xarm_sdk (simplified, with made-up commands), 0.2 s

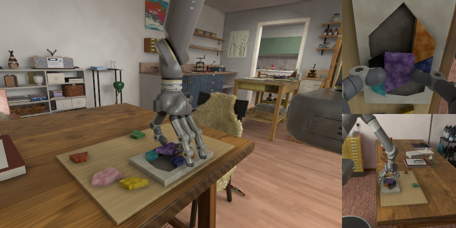R 444 192 818, -4 0 -100, -99 -12 4, 37, tips 0 -32 158, 30 97 175, 0 28 160, -30 97 175. Camera 42 543 1070, 73 -63 -27, -64 -77 4
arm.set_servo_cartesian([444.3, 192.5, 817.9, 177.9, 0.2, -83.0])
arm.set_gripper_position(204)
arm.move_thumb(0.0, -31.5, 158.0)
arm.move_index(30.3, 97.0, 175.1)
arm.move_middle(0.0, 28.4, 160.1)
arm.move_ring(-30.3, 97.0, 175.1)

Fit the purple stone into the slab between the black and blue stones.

arm.set_servo_cartesian([444.3, 191.7, 812.3, 177.9, 0.2, -82.7])
arm.set_gripper_position(124)
arm.move_thumb(0.0, -27.6, 156.1)
arm.move_index(30.3, 97.1, 175.0)
arm.move_middle(0.0, 22.9, 157.7)
arm.move_ring(-30.3, 97.1, 175.0)
